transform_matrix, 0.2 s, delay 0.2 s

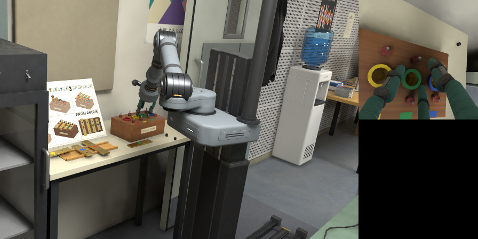R 16 -521 117, -17 -58 -80, -21 -77 60, 51. Base. Camera 944 1162 690, -54 -79 -30, -84 53 12
matrix: 0.964 -0.208 -0.166 0.016 -0.266 -0.772 -0.578 -0.521 -0.008 0.601 -0.799 0.117; gripper: 0.051
base: 0.000 0.000 0.000

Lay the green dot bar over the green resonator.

matrix: 0.964 -0.208 -0.168 0.017 -0.267 -0.771 -0.578 -0.518 -0.009 0.602 -0.799 0.124; gripper: 0.058
